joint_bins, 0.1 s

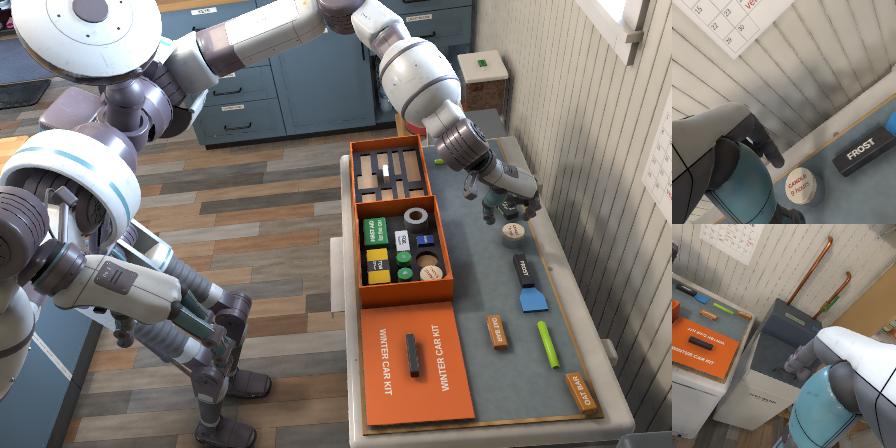R joints 16 76 63 129 91 -107 27, 427 -503 417, 0 -1 -100, 100 0 0, 119, tips 21 -14 152, 30 130 154, 6 130 155. L joints 134 22 -124 84 68 -61 82, 898 97 97, -3 13 -99, -98 -21 1, 37, tips 21 -18 153, 21 -97 155, 9 -54 92. Torso joints 438. Base. Camera 801 -865 1018, -22 69 -69, 97 19 -13

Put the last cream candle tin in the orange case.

128 128 128 128 128 128 128 255 128 128 128 128 128 128 128 128 128 127 128 128 127 128 128 127 79 128 128 128 128 128 128 128 128 128 128 128 128 128
